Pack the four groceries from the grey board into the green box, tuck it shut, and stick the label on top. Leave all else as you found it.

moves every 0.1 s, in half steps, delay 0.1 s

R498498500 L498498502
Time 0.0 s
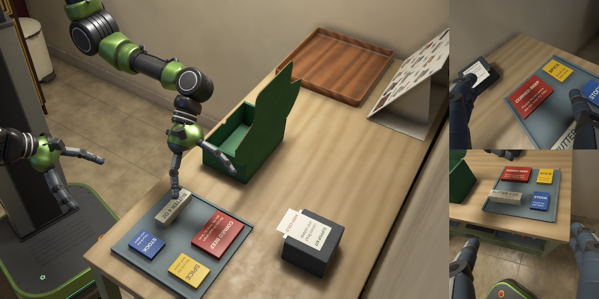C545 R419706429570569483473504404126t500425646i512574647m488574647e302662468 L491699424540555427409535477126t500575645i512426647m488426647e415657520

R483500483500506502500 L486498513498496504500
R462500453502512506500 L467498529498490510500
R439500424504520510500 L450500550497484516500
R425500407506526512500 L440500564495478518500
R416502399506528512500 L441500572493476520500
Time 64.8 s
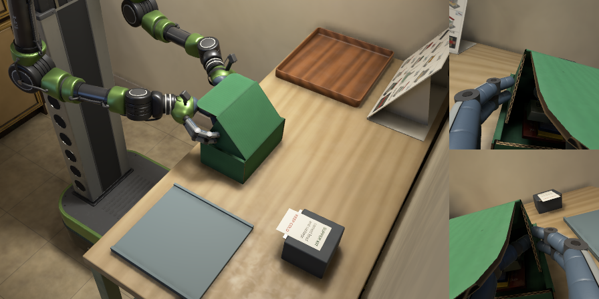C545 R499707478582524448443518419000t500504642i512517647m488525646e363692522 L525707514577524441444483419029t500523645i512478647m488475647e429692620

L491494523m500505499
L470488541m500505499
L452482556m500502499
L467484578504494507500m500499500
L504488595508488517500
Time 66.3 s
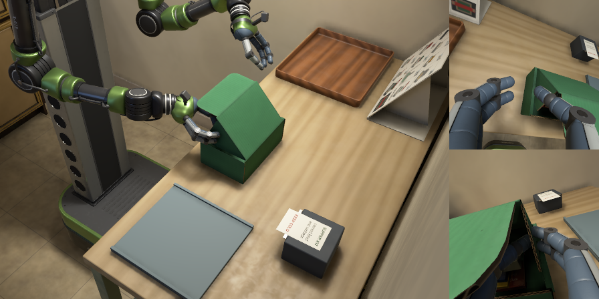C545 R500707478582524448443518419000t500504642i512517647m488525646e363692522 L534687531546574451452475416027t500523645i512478647m488478646e449693605

L492494373514516525500
L488502366514516523500
Rt500505497i500489497 L483504367513516521500
L479510374511516520500
L473520414507512516500
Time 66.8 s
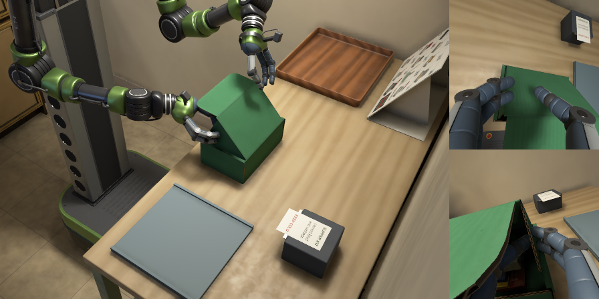C545 R500707478582524448443518419000t500504642i512518647m488525646e363691522 L531688502526586456447475419027t500523645i512478647m488478646e467687587

L468532462503508508500
L472530497
hold
hold
Rt500507496i500487496m500498499 L499500501
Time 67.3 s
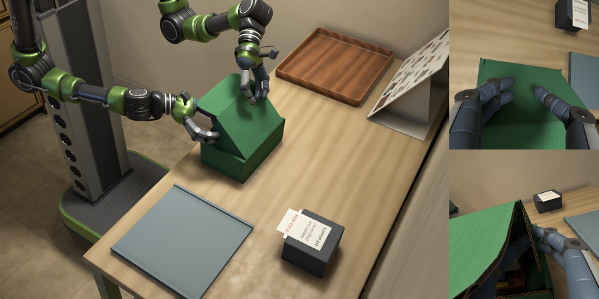C545 R499707478582524448443518419000t500504642i512518647m488525646e363691522 L526692498521587456445474421027t500523645i512478647m488478646e466687586

hold
Rt500506497i500489497 L499500501
Rt500502499i500496499m500500501
Rt500499500i500501500m500502501
Rt500498500i500502500m500503501
Rt500497500i500503500m500504500
Rt500496500i500504500m500505500
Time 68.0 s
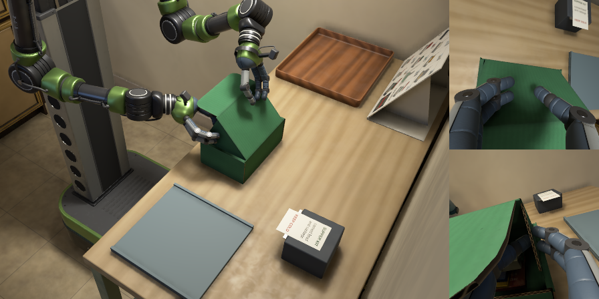C545 R500707478582524448443518419003t500502642i512520648m488526646e363691522 L526693498521587456445474421027t500523645i512478647m488478646e466687586

Rt500482502i500508499m500510500
Rt500478502i500505499m500507500
Rt500481502i500500499m500503500
Ri500497500m500498501
Rt500495501m500495501
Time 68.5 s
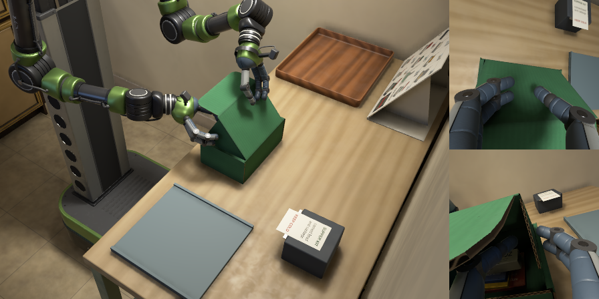C545 R500707478582524448444518419032t500480645i512524647m488534646e363691522 L526693498521587456445474421027t500523645i512478647m488478646e466687586

Ri500498500m500494501
Rm500493500
Rm500493500 Lm500499501
Rm500494500
R489496500
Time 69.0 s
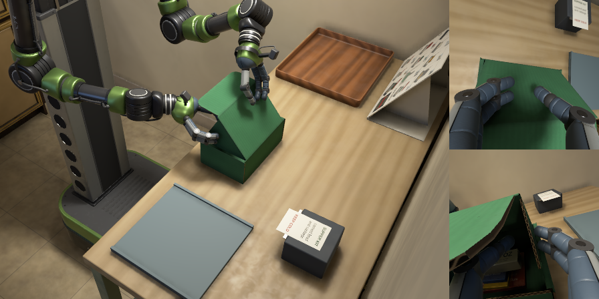C545 R500707478582524448444518419029t500478645i512523647m488525647e363691522 L526693498521587456445474421028t500523645i512478647m488478647e466687586

R476494501 Lm500499500
R449490517500496500500m500498500
R425486535500492503500
R405478555501486504500
R398468568503482506500
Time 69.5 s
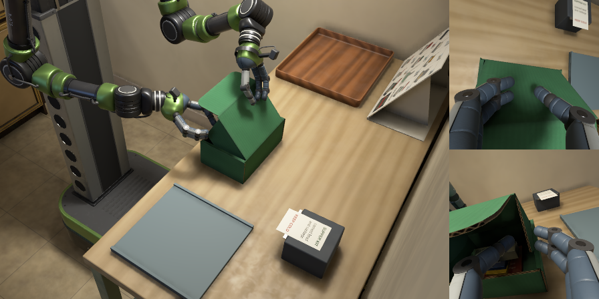C545 R490706481583525450446517418028t500478645i512522647m488522647e356690525 L526693497521587456445474421028t500523645i512478647m488478647e466687586

R421448573506474509500
R457424576506466511500
R504408572506464514500
R539406565504466513500
R572420553504474510500
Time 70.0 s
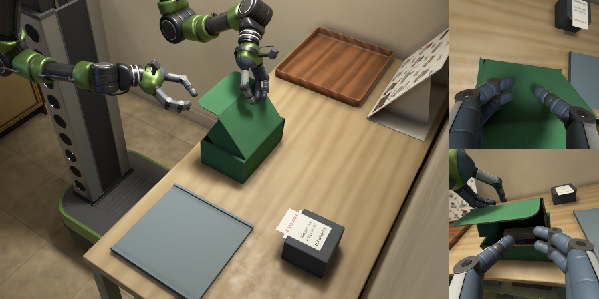C545 R480692497590533471464517408028t500477645i512522647m488522647e343684532 L526692498521587456445474421028t500523645i512478647m488478647e466687586

R592440541503484506500
R586474530
R565508523
R535538516499500496500
R511554511497500489500 L493500504
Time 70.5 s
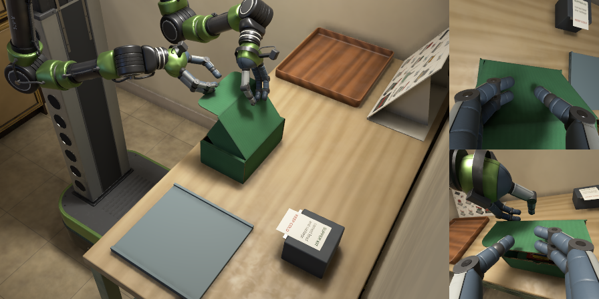C545 R497685505591537479471517406028t500477645i512522647m488522647e360691521 L527693497521587456445474421028t500523645i512478647m488478647e466687586

R501564504496502484500 L493502504
R503566497494502483500 L493502504500498500500
R510566490494504483500 L496502504
R517564486494504483500 L496504504
R523558483497504486500m500501500 L494506506499500499500
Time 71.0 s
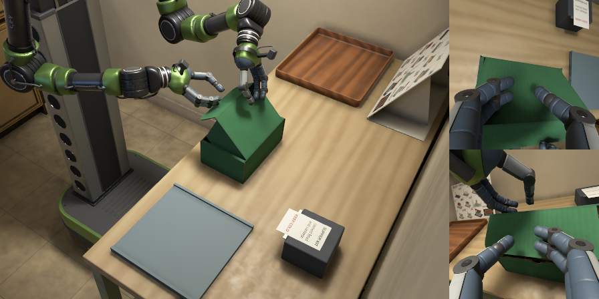C545 R499698505594525477472517406027t500477645i512522647m488521646e357690521 L525693498521587457445474420028t500523645i512478647m488478647e465688587

R526552483m500502500 L490508507m500501500
R518546487 L487512510499500496500
R507540496 L484516513
R496530504m500504501 L483520511499498496500
R490520507m500503501 L483522511497498497500m500499500
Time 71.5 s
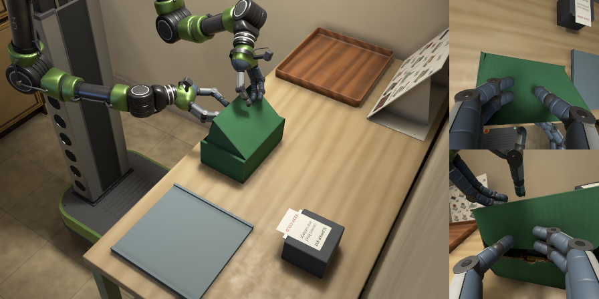C545 R502709502595520475471518406026t500477645i512520646m488521646e361691521 L523696500523587456445474421027t500523645i512478647m488479647e462689590

R491510506m500501501 L483522511497498497500
R494502506i500503501 L483522511497500497500
L486518508
Ri500504501
Ri500505502 Lm500498500
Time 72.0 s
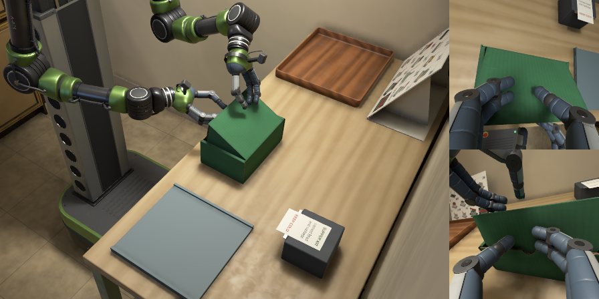C545 R501711503595521475471518406026t500477645i512519646m488522647e360691521 L521700502526585454445474421027t500523645i512478647m488479646e457691594

hold
Ri500506502 Lm500497501
R500494500
R476486501i500507502 L494506503
R445476501497500500500 L491510506500498500500
R431472490489502506500i500504501 L487518507499498499500m500496501
R435474474477504511500i500498499 L483528511497498497500
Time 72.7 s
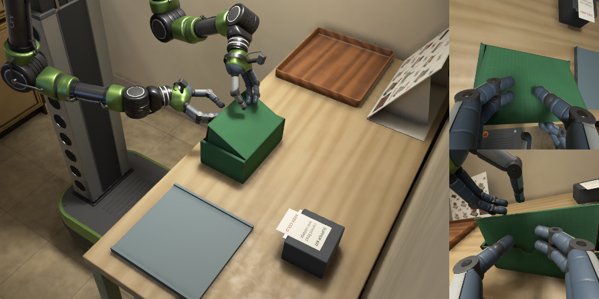C545 R495709503595521475471517406029t500477645i512525648m488522647e353689523 L520701502526585454445474420027t500523645i512478647m488479646e455691595

R455478457469506517500i500497499 L483538511497498497500
R473484448465506521500i500497499 L486542511
R483486443462508524500 L489542508499498499500m500497501
R489488441462508524500 L491538506
R487488442462508524500i500499500 L493530504
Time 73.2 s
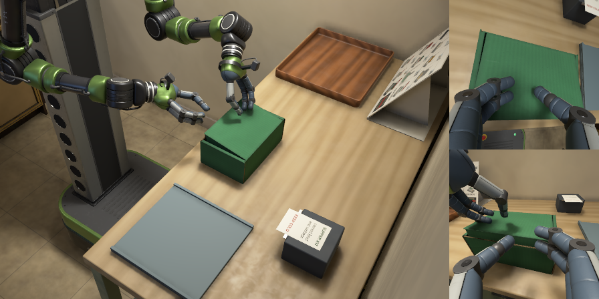C545 R487705494591526467467492406028t500477645i512523647m488522647e351688527 L518708504528584454446474420028t500523645i512478647m488478646e451692599

R486488441462508524500 L496524504
R485488442460508523500 L497514503
R487488442460508523500 L499506501m500498501
R495492441462508521500 L500480503500502503500
R502494436463506523500 L504454504500502506500
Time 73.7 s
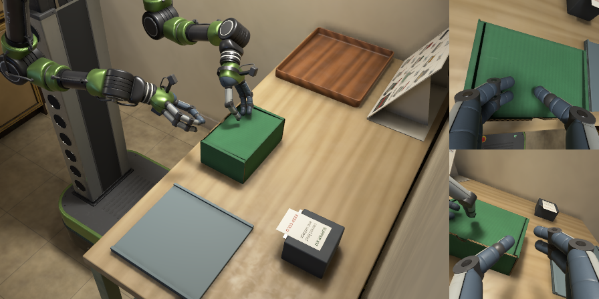C545 R484703481583529453467459415028t500477645i512522647m488522647e354689528 L517713504529584453446474420028t500523645i512478647m488478646e449693601

R513498434462502524500 L523444509500506514500m500499501
R524502431460498523500 L541454513501510527500m500501499
R537508429460492523500 L558468519503512537500m500502499
R547514428463490523500 L565476523503514542500
R554516427463488523500 L566478524503516542500
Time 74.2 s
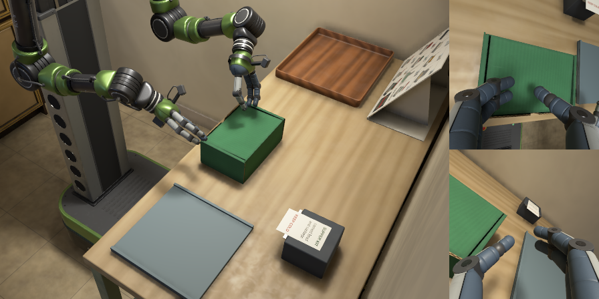C545 R488703466579527445476431432028t500477645i512522647m488522647e365692524 L523704506514587453446467423028t500523645i512478647m488477647e459691595

R560518427463486523500 L565478523503516542500
R561520425463486523500 L558480521501514538500
R562518427465484521500 L548482517501510533500
R561518425465484521500 L531488511501508521500
R561518425465484521500
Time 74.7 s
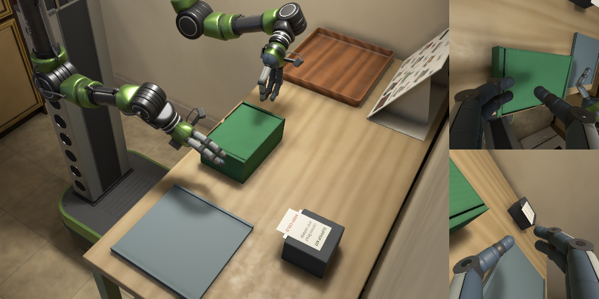C545 R503708447580525446498411455028t500477645i512522647m488522647e386693512 L537700511480587454451451428028t500523645i512478647m488477647e483681587

R561520425463486523500
R564520425463486523500
R570524425469488520500
R575530425474490517500
R574534435483492511500
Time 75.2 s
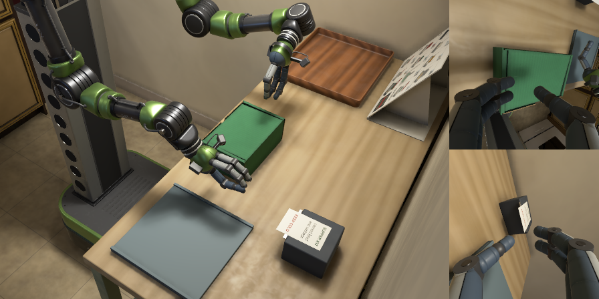C545 R517713432582524448515403479028t500477645i512522647m488522647e400690503 L538700511477586455451450429028t500523645i512478647m488477647e484680587

R565534449490496507500
R544522470
R520510489
hold
hold
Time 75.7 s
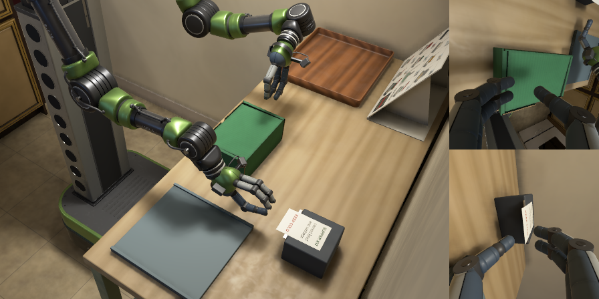C545 R529719421583524449521403488028t500477645i512522647m488522647e414685494 L538700511477586455451450428028t500523645i512478647m488477647e484680587

hold
R520508489
R538516476
R548516472
R543510475
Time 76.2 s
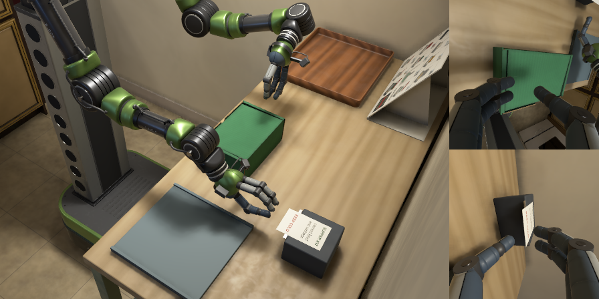C545 R532720420583524449521403487028t500477645i512522647m488522647e417683492 L538700511477586455451450428028t500523645i512478647m488477647e484680587

R535502479
R530498482
R520496489
hold
hold
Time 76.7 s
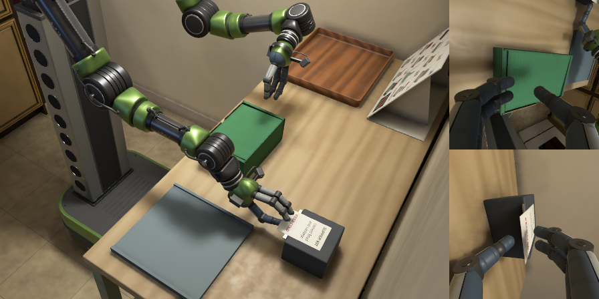C545 R541722415583524449521403487028t500477645i512522647m488522647e426676487 L538700511477586455451450428028t500523645i512478647m488477647e484681587

hold
hold
Rt500505500i500495500m500494500
hold
Rt500505500i500495500m500494500
Rt500505500i500495500m500494500
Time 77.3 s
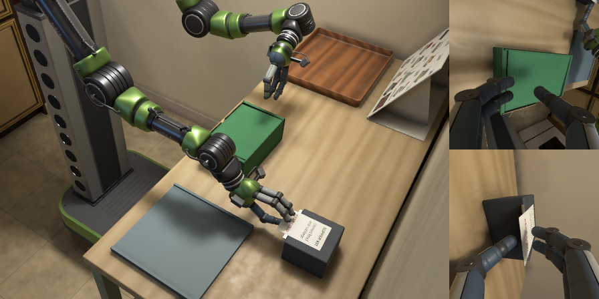C545 R541722415583524449521403487020t500481645i512518647m488518647e426676487 L538700511477586455451450428028t500523645i512478647m488477647e484681587

Rt500505500i500495500m500494500
Rt500505500i500495500m500494500
Rt500505500i500495500m500494500
Rt500505500i500495500m500494500
Rt500505500i500495500m500494499
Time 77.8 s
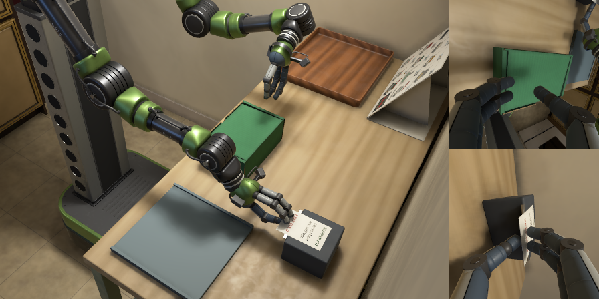C545 R541722415583524449521403487005t500488645i512512647m488510647e426676487 L538700511477586455451450428028t500523645i512478647m488477647e484681587

Rt500505500i500495500m500495499
Rt500504500i500495500m500498500
Rt500503498i500498498m500496498
Rt500507496i500495497m500492496
Rt500510494i500493496m500490495
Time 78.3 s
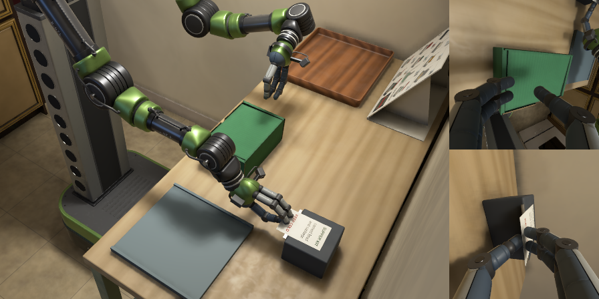C545 R541722414583524449521403487000t500492645i512508646m488507647e426676487 L538700511477586455451450428028t500523645i512478647m488477647e484680587

hold
Ri500493497
R493494504t500509496
R486486508
R475472514
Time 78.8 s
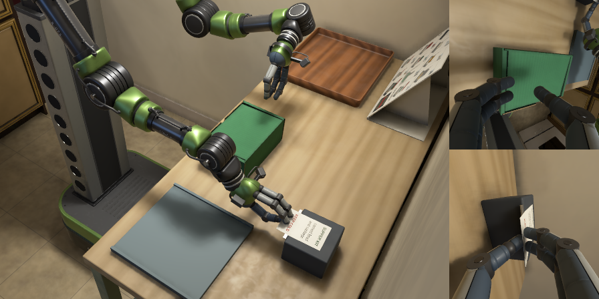C545 R541721414583524449521403488000t500493645i512507646m488507647e426676487 L538700511477586455451450428028t500523645i512478647m488477647e484681587

R463456523m500491496
R457436528500502500500t500507497i500493497
R452420534501502501500
R450418552503502503500
R452428576503502503500
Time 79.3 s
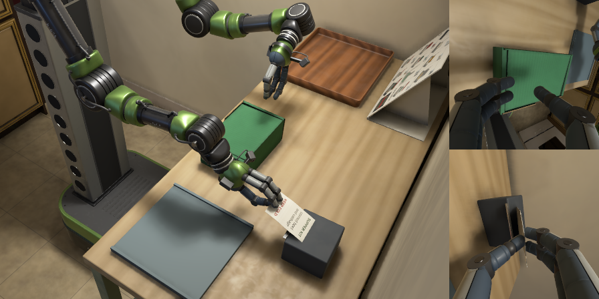C545 R533709420582525449522403487000t500494644i512507646m488506646e419682492 L538700511477586455451450429028t500523645i512478647m488477647e484681587

R454448602503502503500
R461468620
R467482629503502503500
R470488631
R471490630501502504500
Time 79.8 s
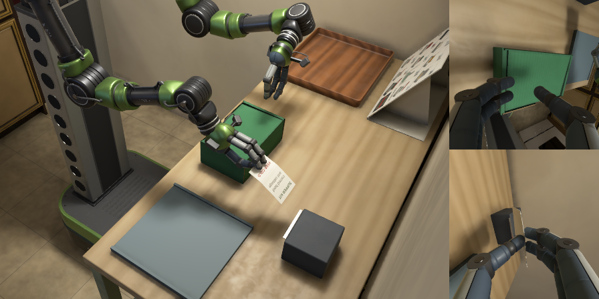C545 R524700444580529448524404484000t500494644i512507646m488506646e408689503 L538700511477586455451450429028t500523645i512478647m488477647e484680587

R471492630501502504500
R471490630
R471490630503502503500
R471492630
R471492630503502503500
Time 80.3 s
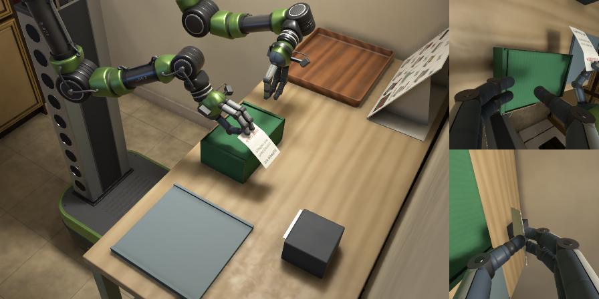C545 R518699472579532447526405482000t500494644i512507646m488506646e398692512 L538700511477586455451450429028t500523645i512478647m488477647e484680587

R473492620
R476492603503500503500
R481494572
R489496540501500501500
hold
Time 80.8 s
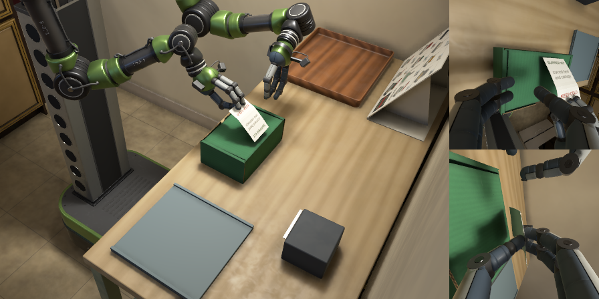C545 R513697496578534447528406481000t500494644i512507646m488506646e394692517 L538700511477586455451450429028t500523645i512478647m488477647e484680587

hold
hold
R497514500 L482502479
R497528500 L465508456
R496538501501500501500 L452512438
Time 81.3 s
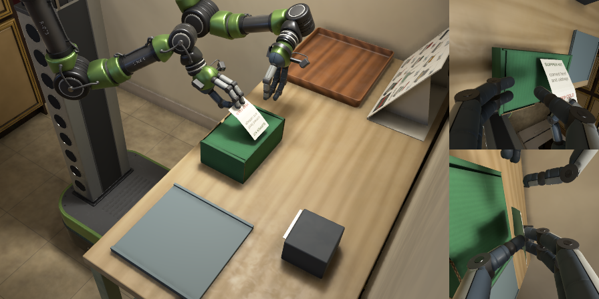C545 R513699496577534447528406480000t500494644i512507646m488506646e394692517 L537700509477586455451450428028t500523645i512478647m488477647e484680586

R494538503503500503500 L446512429
R492536503504500507500 L445512428
R491534506508500511500 L445514428
R491528506511500517500 L449518432
R491522506514500520500 L454522439
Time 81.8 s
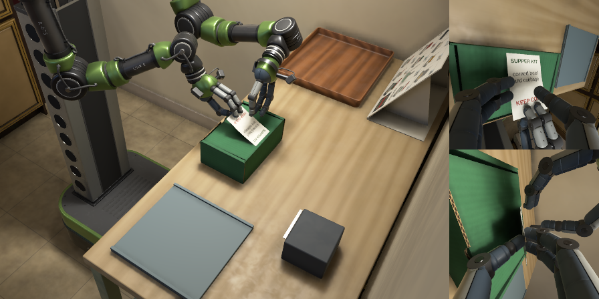C545 R512707497576540448533408477000t500494644i512507646m488506646e392693517 L525703494477587455451450428028t500523645i512478647m488477647e479681582

R491520506515500524500 L466532457
R493518504518500527500 L479538476
R497514503518500527500 L490538493
R499512501517500523500 L496532499
R500508500510500516500 L497524500
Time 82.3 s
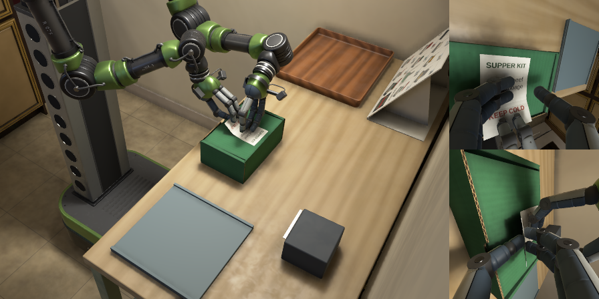C545 R510712498566559454549419466000t500494644i512507646m488506646e399692516 L520711486477587455451450428028t500523645i512478647m488477647e476682579

R499502501506500509500t500506498m500490496 L497518500
L497512500
hold
R497498500 Li500497501m500496502
Lm500495502
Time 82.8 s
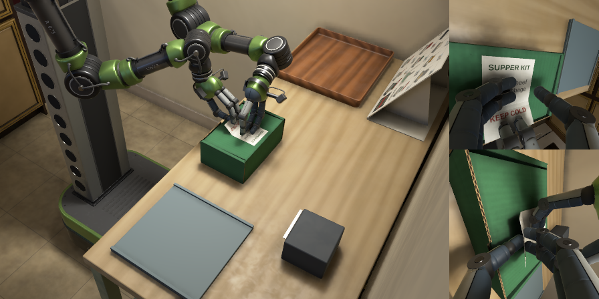C545 R510713498563564457553424463000t500493645i512507646m488506647e403691516 L520713487478587455451450428024t500523645i512481646m488482645e476682579

Li500496501m500494502
Rt500506497i500495498m500493497 Li500495502m500493503
Rt500502499i500498499m500498499 Lm500492503
Rt500499500i500501500m500501500 Li500494502
Rt500498500i500502500m500502500 Li500494502m500491503
Rt500496500i500504500m500503500 Li500493502m500491503
Rt500496500i500505500m500505500 Lm500490503
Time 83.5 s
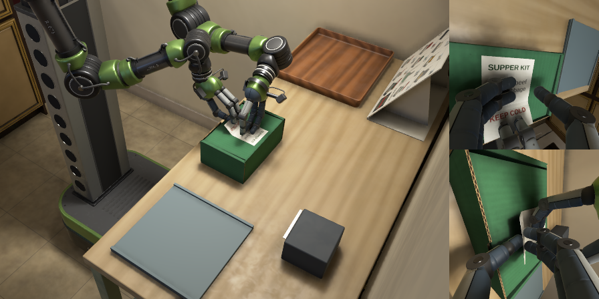C545 R510713498563564456553423463000t500490645i512508646m488507647e403691516 L520713486478587455451450428025t500523645i512480646m488481646e476682579

Rt500493500i500505500m500507500 Li500493502
Rt500494500 Li500493502m500489503
Rt500495500i500503501 Li500492502m500489504
Rt500497500 Lm500488504
Li500492502
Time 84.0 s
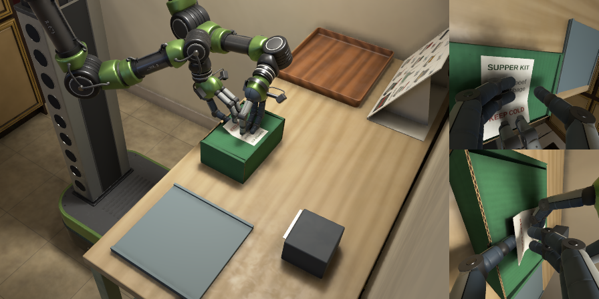C545 R510713498563564456553423463014t500483646i512514646m488514647e403691516 L520713486477587455451450428026t500523645i512479646m488480646e476682579

R496498501 Li500492502m500488503
R493498504 Lm500487503
R491498506t500501500
R489496506 Li500492502
R489496506 Lm500486503
R487496507t500502499
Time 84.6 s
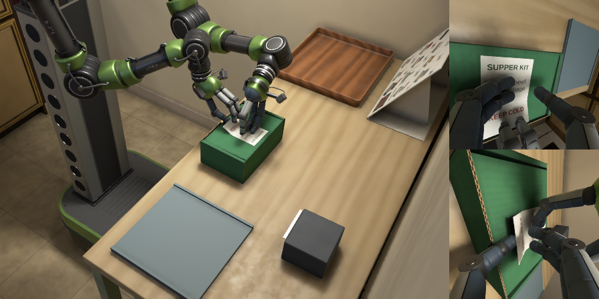C545 R510713498563564456553423463015t500482646i512514647m488514647e402691516 L520712486477587455451450428026t500523645i512479647m488480646e476682579

R487496507 Lm500485503
R486494508 Li500491501
R486494508t500502499
R487494510 Li500491502m500485503
R487494510 Lm500484503
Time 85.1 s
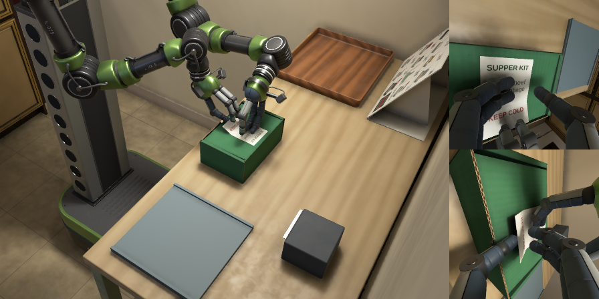C545 R509712499563564456552423463014t500483646i512514647m488514647e401691516 L520712486477587456451450428027t500523645i512478646m488479646e476682579

R487494510t500502498
R486494511t500502499
R491496506t500499500 Lm500484503
R494498503t500499501 Li500493502
R493498504
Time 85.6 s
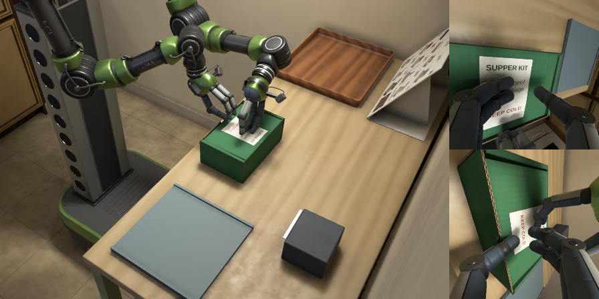C545 R506711501563564456553423463013t500485645i512514647m488514647e399691516 L520712486477587455451450428028t500523645i512477646m488479646e476682579

R491498506
R491496506 Lm500484503
R493498504 Li500494502
hold
Lm500483503
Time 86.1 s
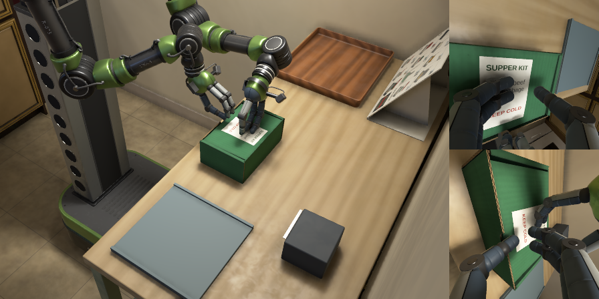C545 R505711502563564456553423463013t500484646i512514647m488514647e398692516 L520712486477587455451450428028t500523645i512477646m488479646e476682579

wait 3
Li500495502
R501500499
Lm500482503
hold
hold
R467490504493500490500t500496500i500504500m500504500 L499508501
R435480505487502479500t500488500i500512500m500512500 L499504501i500495502
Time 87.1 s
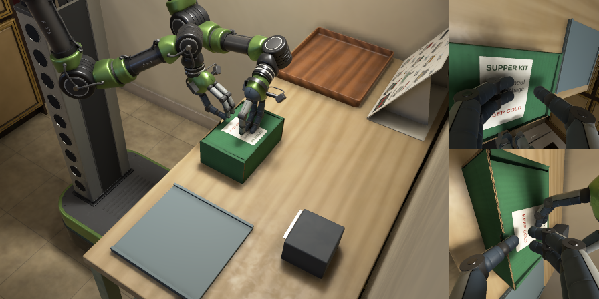C545 R505711501563564456553423463013t500484646i512514647m488514647e398692516 L520712486477587455451450428028t500523645i512477647m488479646e476682579

R412474491490508473500t500480500i500520500m500520500 L497494503
R412472471500516472500t500475500i500526500m500526500 L494484506
R427476452513524476500t500473500i500528500m500528500 L487478510i500497501m500484503
R442482439523528480500t500480499i500521499m500521499 L477476517i500503499m500490502
R452486432527530485500t500488499i500513499m500513499 L466482525i500505498m500499500
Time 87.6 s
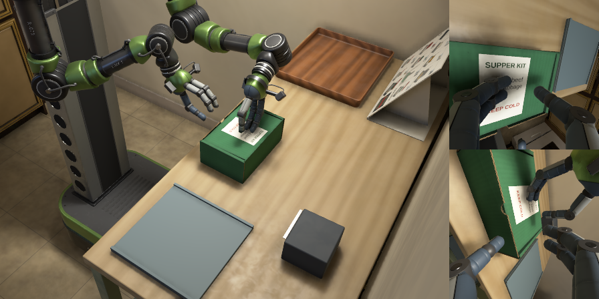C545 R488706496569552449534415459073t500454646i512544647m488544647e374693516 L519709487477587455451450428037t500523645i512473649m488463650e474683580

R454486431528530486500 L457492531m500512498
R454486431528530486500t500498500 L456508530m500515497
R454486431530530485500 L463520525m500513497
R455486429528530483500 L474526517
R455488429528530483500 L489524508
